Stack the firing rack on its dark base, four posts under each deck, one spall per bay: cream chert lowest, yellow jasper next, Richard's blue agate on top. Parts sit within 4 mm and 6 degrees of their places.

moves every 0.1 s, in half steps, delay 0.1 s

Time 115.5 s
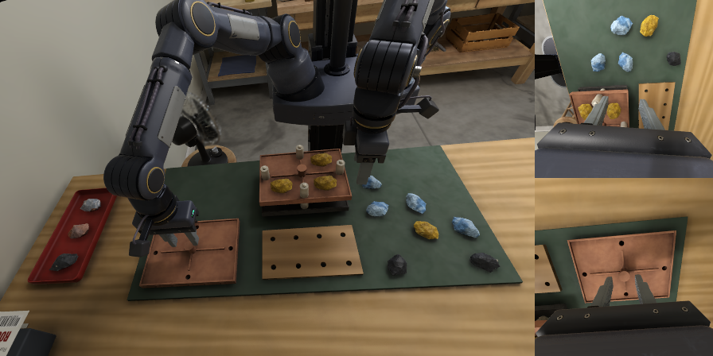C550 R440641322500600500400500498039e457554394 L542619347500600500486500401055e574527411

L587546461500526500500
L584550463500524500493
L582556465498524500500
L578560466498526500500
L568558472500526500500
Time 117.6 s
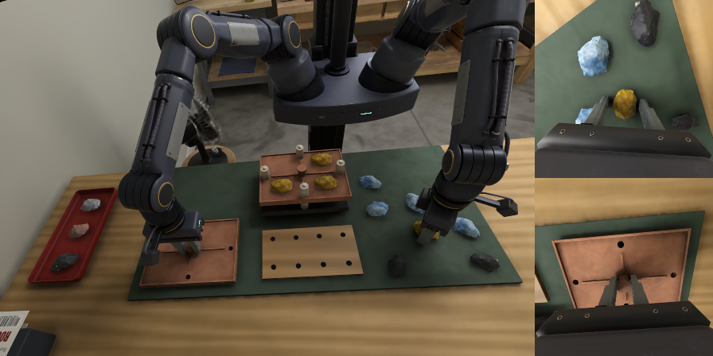C550 R440651322500600500400500498023e456559392 L579656330500600500445500416051e591545388

L502498500500500500490
L502498502500500500490
L502498502500500500490
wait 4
R501490504 L499480504
R501476504 L493458507
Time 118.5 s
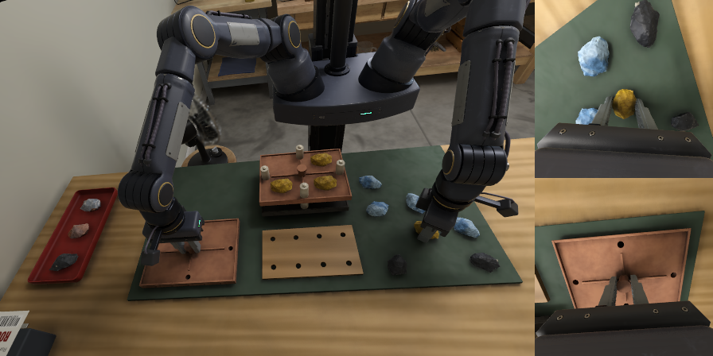C550 R440651322500600500400500498023e456559392 L579656330500600500445500416040e591546388

R501452506 L472442517
R502430509 L452434530500502500500e488462532
R500412522 L433434540500516500500
R497406538 L422438544500532500500
R494412556 L415444549500550500500
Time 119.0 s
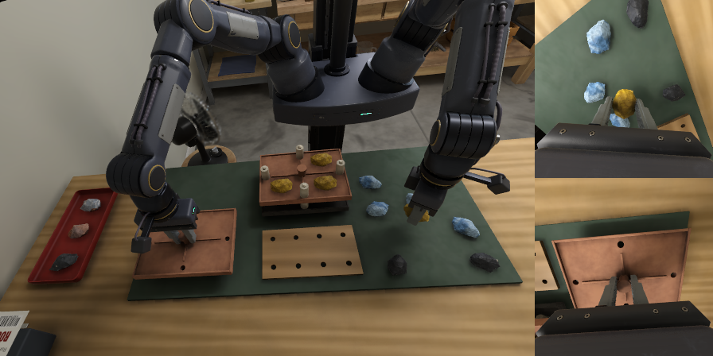C550 R439640325500600500400500498023e457551396 L569642335500600500441500419040e589536396

R494426564500502500500 L413448551500566500500
R494446562 L412454548500582500500
R496464554 L410458548502594500500
R497484540 L411462550502598500500
R499496526 L407462552500602502500
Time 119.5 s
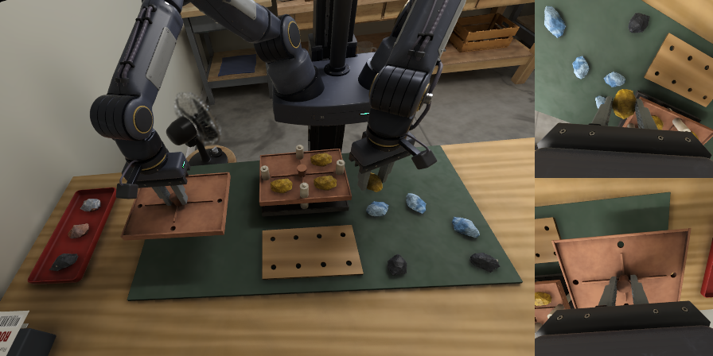C550 R438624340500600500400500498023e456536411 L545628348500600500404500472040e584530404

R502498513 L409468552500598502500
L407476552500598500500
L404482553500602500500
L404490555500600500500
L404504555500596500500
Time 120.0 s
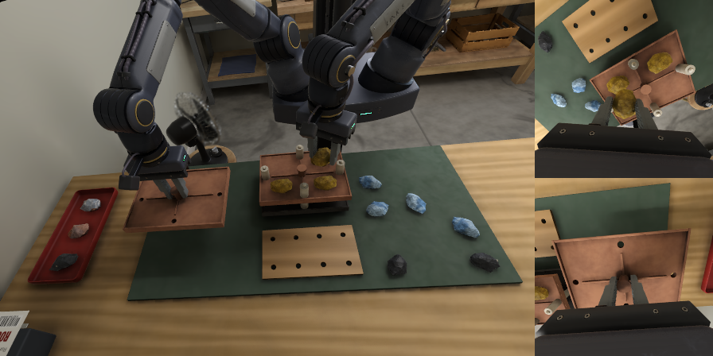C550 R437624343500600500400500499023e456534413 L519621362500600500422500562040e577531405

L411520550500588500500
L429538542500576502500
L452552528500558502500
L477546516500540502500
L493532507500526500500
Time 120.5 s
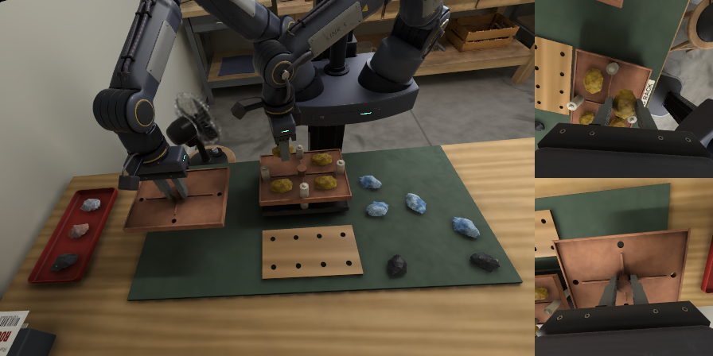C550 R437624343500600500400500498023e456534413 L497628374500600500486500599040e564539402

L502514502500512500500
L504506503
hold
L502498502
hold
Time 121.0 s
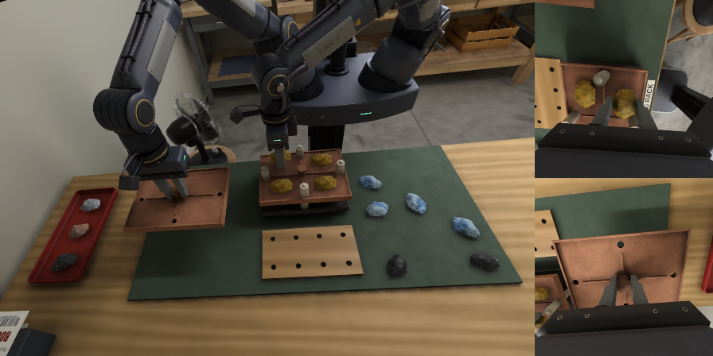C550 R437624343500600500400500498023e456534413 L496633375500600500499500600040e563542401

L501498504
hold
L502498502
L502500502
L502514502
L502528502
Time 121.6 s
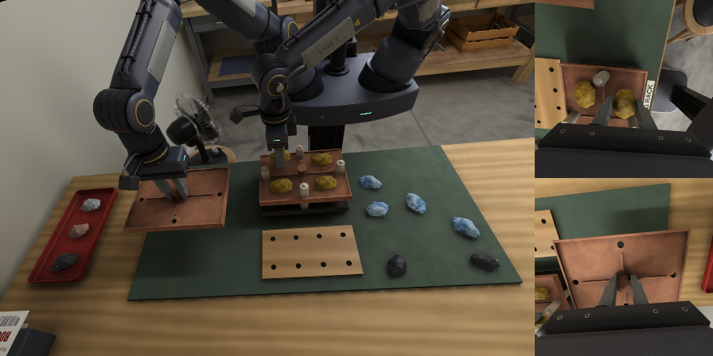C550 R437624343500600500400500498023e456534413 L496634375500600500498500600040e563542401

L502528502
L502520502500500502510
L502508502500500502508
hold
hold
